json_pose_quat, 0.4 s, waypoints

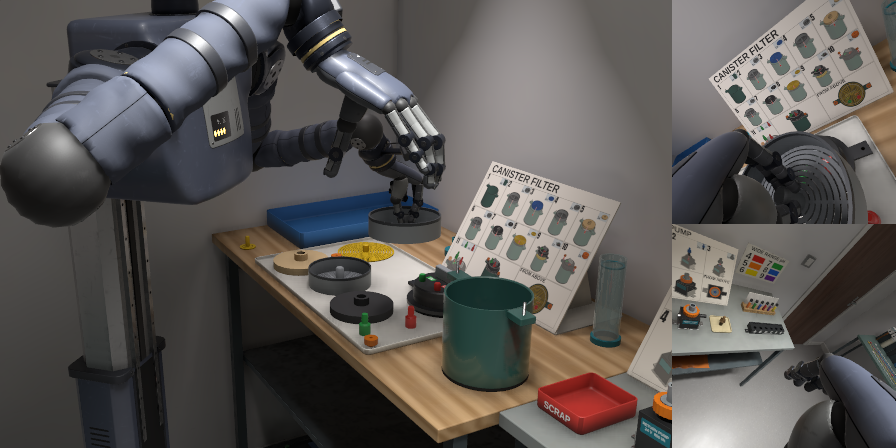R 448 -278 1362, 0 0 -100, 100 0 0, 96, tips 15 -12 123, 21 106 124, 4 106 125, -13 107 122, -28 104 102. L 317 431 1081, 0 0 -100, -53 -84 0, 9, tips 15 -32 124, 24 -52 125, 6 -61 126, -10 -42 56, -22 -41 51. Base. Camera 667 -1116 1578, -29 91 -31, 95 31 -1
{"right": {"position": [0.448, -0.278, 1.362], "rotation": [0.000, 0.707, 0.707, 0.000], "gripper": 0.096, "thumb": [0.015, -0.012, 0.123], "index": [0.021, 0.106, 0.124], "middle": [0.004, 0.106, 0.125], "ring": [-0.013, 0.107, 0.122], "little": [-0.028, 0.104, 0.102]}, "left": {"position": [0.317, 0.431, 1.081], "rotation": [0.001, -0.960, 0.278, 0.001], "gripper": 0.009, "thumb": [0.015, -0.032, 0.124], "index": [0.024, -0.052, 0.125], "middle": [0.006, -0.061, 0.126], "ring": [-0.010, -0.042, 0.056], "little": [-0.022, -0.041, 0.051]}, "base": [0.000, 0.000, 0.000]}

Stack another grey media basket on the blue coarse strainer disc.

{"right": {"position": [0.448, -0.278, 1.361]}, "left": {"position": [0.382, 0.368, 1.100], "rotation": [0.001, -0.909, 0.416, -0.001], "gripper": 0.000, "thumb": [0.016, -0.044, 0.121], "index": [0.023, -0.049, 0.124], "middle": [0.006, -0.052, 0.122], "ring": [-0.011, -0.043, 0.056], "little": [-0.021, -0.041, 0.052]}}
